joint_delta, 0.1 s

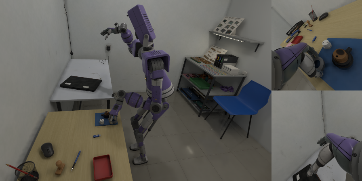R joints 20 73 53 133 51 -101 91, 391 -460 555, 74 8 -67, 31 -92 23, 96, tips 15 -12 123, 21 106 124, 4 106 125, -13 107 122. L joints 9 15 -25 119 -29 -96 79, 339 198 25, 0 0 -100, -58 -82 0, 51, tips 15 -13 124, 24 -79 125, 7 -81 125, -10 -41 60. Torso joints 473. Base. Camera 432 1118 847, -23 -84 -50, -97 21 10

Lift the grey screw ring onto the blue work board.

L499499499492498508505485t501485498i499508500m500508499r500500497 B500500500
